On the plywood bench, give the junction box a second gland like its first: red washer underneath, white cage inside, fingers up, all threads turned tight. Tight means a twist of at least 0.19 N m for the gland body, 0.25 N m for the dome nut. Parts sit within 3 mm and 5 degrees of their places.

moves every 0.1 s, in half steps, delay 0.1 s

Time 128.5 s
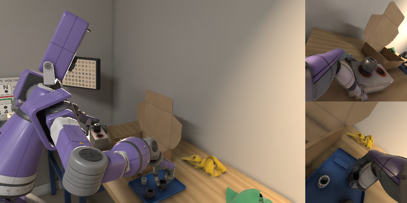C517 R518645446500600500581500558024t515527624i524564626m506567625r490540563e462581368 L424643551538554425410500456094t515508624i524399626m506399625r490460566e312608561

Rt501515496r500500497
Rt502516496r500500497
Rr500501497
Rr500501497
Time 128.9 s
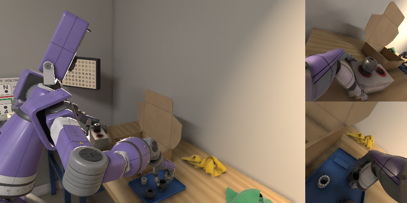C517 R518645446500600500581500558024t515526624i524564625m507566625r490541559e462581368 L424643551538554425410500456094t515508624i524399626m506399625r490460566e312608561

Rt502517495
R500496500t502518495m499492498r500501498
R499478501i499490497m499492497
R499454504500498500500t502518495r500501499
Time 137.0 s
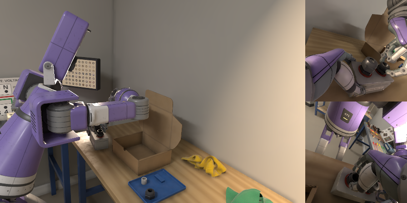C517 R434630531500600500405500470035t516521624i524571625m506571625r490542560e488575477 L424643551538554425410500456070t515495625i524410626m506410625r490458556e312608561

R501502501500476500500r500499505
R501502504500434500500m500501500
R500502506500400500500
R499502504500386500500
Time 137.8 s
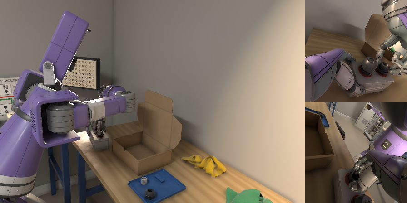C517 R434631532500600500486500401035t516522624i524571625m506572625r490540566e473575495 L424643551537554425410500456070t515495625i524410626m506410625r490458556e312608561

R500500500500386500500
R500498500500386500500e485472510
R500500500500384500500
R500500500501388499500
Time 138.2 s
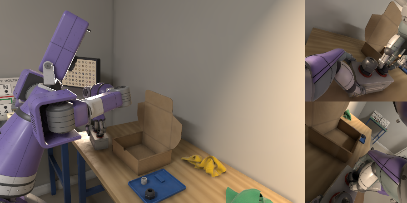C517 R434631532499600500563501422035t516522624i524571625m506572625r490540566e466570499 L424643551538554425410500456070t515495625i524410626m506410625r490458556e312608561

R500500500500386500500
R500500500500384500500e526486478
R501500499499384499500t499504500i499495500m500496500e543500467
R501500499500388500500e554510455
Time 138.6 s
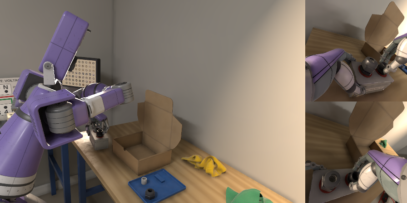C517 R434631532500600500600500494034t516522624i524571625m506572625r490540566e469565497 L424643551538554425410500456070t515495625i524410626m506410625r490458556e312608561

R500500500500388500500i500495500m500496500e554480447
R500500500500386500500t500498500i500495500m501496500
R500500500500408500500i500499500m501496501
R500498500500454500500m500496500
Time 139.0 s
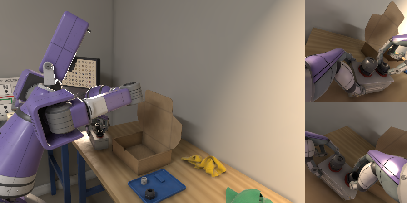C517 R434631532501600500574500567028t515523624i524566626m506566625r490540566e480562486 L424643551538554425410500456070t515495625i524410626m506410625r490458556e312608561

Rt500505500i500496499m500499499
Rt501514498i499491498m500496498r500500498
R500500500501526501500t502520495i498488497m500492496r500500497e486498517
R500500500501570501500t502520494i498488496m499491496r500500497
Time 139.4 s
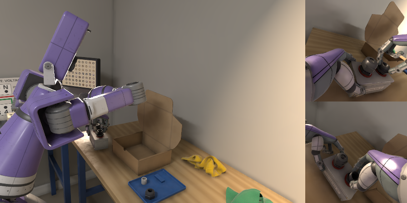C517 R434631532500600500567500574025t515526624i524565626m506565625r490541564e483561482 L424643551537554425410500456070t515495625i524410626m506410625r490458556e312608561

R499500501500602500500t503521494i498486496m499489496r500500497e449538565
R499500501500614500500t503520494r500500497 Lt503469497i498515500r500499499
R500500500499618499500t504520494i498487496r500500497
R500500500499618499500r500501497e451514542
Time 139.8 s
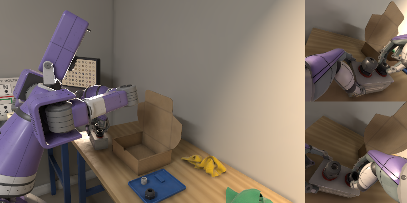C517 R434631532500600501599500515023t513526624i524564626m506564625r490541560e475567492 L424643552537554425410500456070t515495625i523410626m506410625r490457556e313608561

R500500500499618499500e458492532
R500500500500614500500m500491496r500501498e472492520
R500500500500616500500
R501500501500616500500t505521494r500501498e497516503
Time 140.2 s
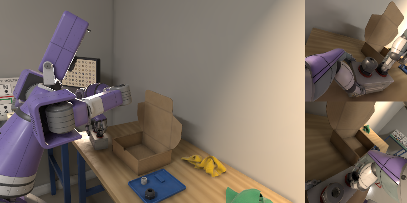C517 R434631531500600500578500437023t514526624i524564626m506564625r490542557e466568499 L424643551537554425410501456070t515495625i523410626m506410625r490457555e312608561

R501500501500616500500
R501500501500616500500
R500500500500612500500
R500500500500616500500
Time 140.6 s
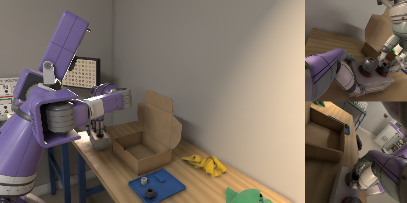C517 R434631531500600500507500400023t514526624i524564626m506564625r490543556e468572498 L424643552538554425410501456070t515495625i523410626m506410625r490457555e312608560

R501500501500616500500
R501500501501616501500
R503500500501616501500
R501500499501616501500
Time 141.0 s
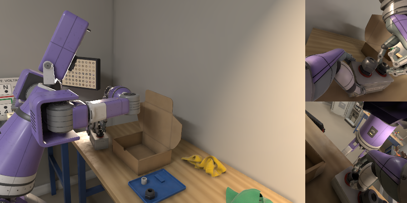C517 R434631532501600500431501427023t515526624i524564626m506564625r490543556e478575490 L424643552538554425410501456070t515495625i523410626m506410625r490457555e312608560

R501500499500614500500e562490415
R501500499501618501500
R501500499501614501500
R503500500501610501500e535450420
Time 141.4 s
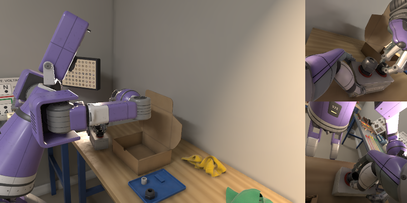C517 R434631532501600500400501500023t515526624i524564626m506564625r490543556e490574473 L424643551538554425410501456070t515495625i523410626m506410625r490457555e312608561

R501500499501586501500t502511497i499493498m500496498
R500500500501548501500t499500500i500499500m500499500
R499500499501518501500t500499500i500501500m500501500
Rt501499500i500502500m500501500
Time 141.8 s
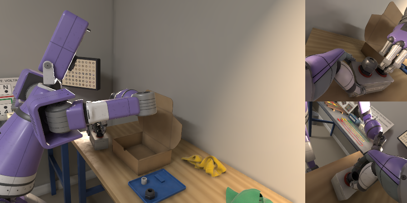C517 R434631532499600499413500549026t514524624i525565626m506565625r490543556e495565462 L424643551538554425410501456070t515495625i523410626m506410625r490457555e312608560

Rt501499500i500502500m500502500
Rt501498500i500503500m500502500
Rt500496500i500503500m500504500
Rt500498500i500503500r500500501
Rt501500500i499503500r500498505
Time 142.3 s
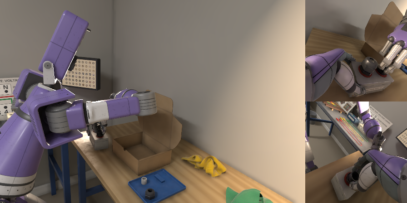C517 R434631532499600500413499550032t514522624i525569626m506568625r490543556e495565462 L424643551538554425410501456070t515496625i523410626m506410625r490457555e312608560

R500500500499476499500t501501500r500497506 Lt501469497i500515500
R500502500500436497500r500498506
R501502501500404500500m500501500r500500505
R501500501500388500500
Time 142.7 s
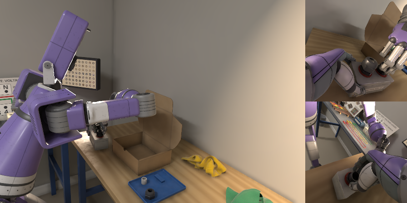C517 R434631531501600500405501532034t515522624i524572626m506571625r490540562e494568465 L424643551538554425410501456070t515495625i524410626m506410625r490457555e312608560

R499498501500384500500r500500502
R497500500500382500500
R499500501500384500500r500500501
R500500500499384499500
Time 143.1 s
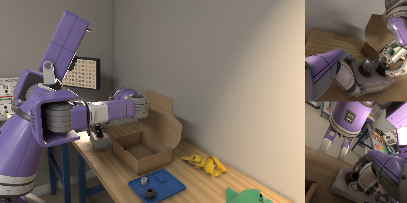C517 R434631532500600500411500454035t515522624i524572626m506571625r490540565e485575481 L424643551538554425410500456070t515495625i524410626m506410625r490457555e313607561

R500500500500386497500
R500502500500386497500
R500500500500384497500
R501500501500386497500e458476532
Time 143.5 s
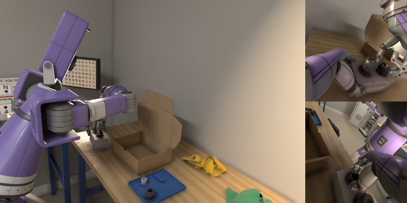C517 R434631531499600500474500403035t515522624i524572626m506571625r490540566e472574495 L424643551538554425410500456070t515495625i524410626m506410625r490457555e313607561

R501500501501384499500
R500500500501384499500
R500500500501384499500
R500500500500384500500
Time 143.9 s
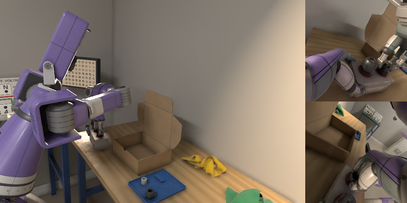C517 R434631532500600500552500415035t515522624i524572626m506571625r490540566e466570500 L424643551538554425410500456070t515495625i524410626m506410625r490457555e312608561

R500500500500386500500t500505500i500493499m500495500e514484488
R500500500500388500500e525490480
R500500500500388500500t500504500i500494500m500495500e542500468
R500500500500388500500t500499500i499500500m500495500e552508458
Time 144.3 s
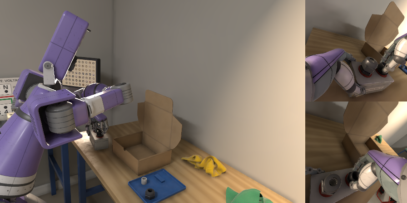C517 R434631532500600500598500481027t515525624i524567625m506568625r490540566e469566497 L424643551538554425410500455070t515495625i524410626m506410625r490457555e312607561

R501500499500406500500t500504499i499499499m500498499
R500500500500450500500t500512497i499494498m500496498r500500498
R499500501500486500500t501519495i499490497m500494497r500500497e503484494 Lt503469497i498515500
Rt500515496i499492498m500495498r500500497
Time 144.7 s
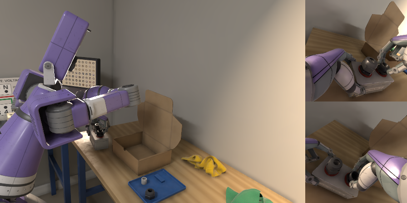C517 R434631531500600500591500542025t516526624i523567625m506565625r490540566e477566490 L424643551538554425410500455070t515495625i524410626m506410625r490457555e312607561

R499500501500520500500i499492498r500500497e493516510
R501500501500564500500r500500497
R501500501500600500500t501514496i499491498m500494498r500500497e458532540
R499500501500614500500t503517496i499491498m500492498r500500497e454506539
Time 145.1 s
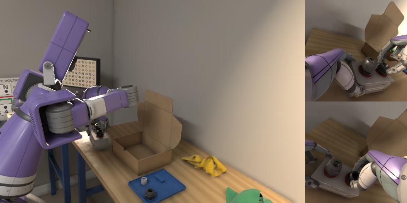C517 R434631531500600500597500525024t514527624i524566625m506566625r490540561e475568493 L424643551538554425410501456070t515495625i523410626m506410625r490457555e312608561

R500500500500614500500t504519495i499490498m500491497r500501497e460490530
R501500499499614499500t505520494i498490497e472494520
R503500500500616500500m500491496r500501498e482504513
R500500500500614500500r500501498
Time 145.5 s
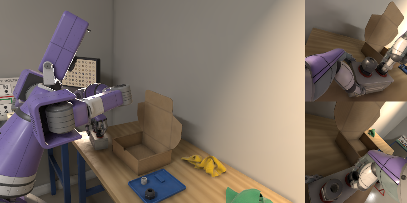C517 R434631532500600500584500446023t513527624i524565625m506566625r490541558e466568499 L424643551538554425410501456070t515496625i523410626m506410625r490457555e312608561

R500500500500614500500
R500500500500612500500
R501500501500612500500
R501500501500612500500
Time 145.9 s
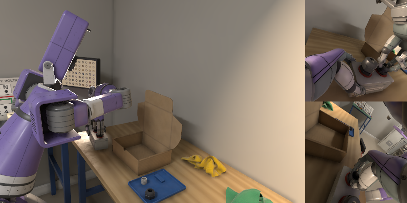C517 R434631532500600500518500402023t514527624i524566625m506565625r490542556e468573498 L424643551537554425410501456070t515496625i523410626m506410625r490457555e312608561

R501500499500614500500
R501500499500616500500 Lt502469496
R501500499500616500500e565502432
R500500500500616500500
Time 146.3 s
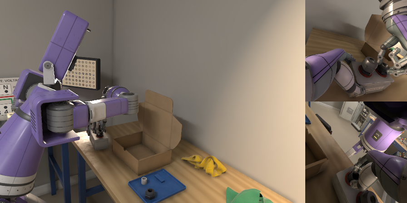C517 R434631532500600500442500419023t514527624i524566625m506566625r490542556e477576490 L424643551538554425410501456070t515496625i523410626m506410625r490457555e312608561

R500500500500614500500
R501500499503612500500
R501500499503614500500
R501500499500614500500
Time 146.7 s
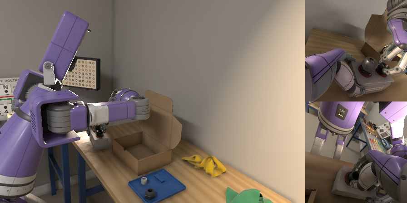C517 R434631532501600500401501488023t515527624i524566625m506565625r490542556e490575474 L424643551538554425410501456070t515495624i523410626m506410625r490457555e312608561

R500500500500598503500
R499498499501570501500e506442467
R499498499501546499500t505520494r500501500e496432487
R499500501501538499500e483420503
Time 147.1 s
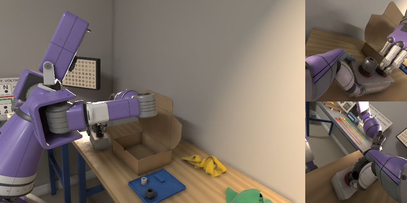C517 R434631532500600500416500554023t515527624i524566625m506565625r490542556e495565461 L424643551538554425410501456070t515495624i523410626m506410625r490457555e312608561

R494500500500534500500e457378522
R494500497499534501500t503518495m500493498
R500498500500530500500t501508498i499496499m500497499
R504498501500522500500t501500500i500501500m500501500
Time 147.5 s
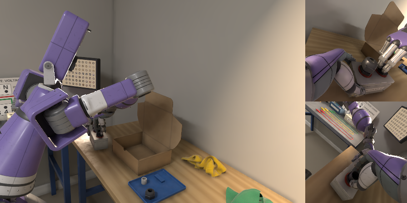C517 R434631531500600500432500574024t515527624i524565625m506565625r490543556e486541465 L424643551537554425410500456070t514496624i523411626m506411625r490457555e313608561

R504500501500512500500t501499500i500501500
Rt501499500i500502500m500501500
Rt501498500i500502500m500502500
Rt500497500i500503500m500503500
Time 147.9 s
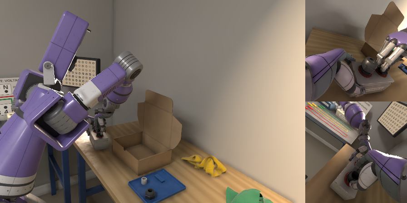C517 R434631532499600500440500580028t516525624i524568625m506567625r490543556e476530470 L424643551537554425410500456070t515496624i523411626m506411625r490457555e312608561

R500500500500498500500
R497500500500476500500t500499500e551554479
R499500501501446499500m500503500
R501502501500426500500
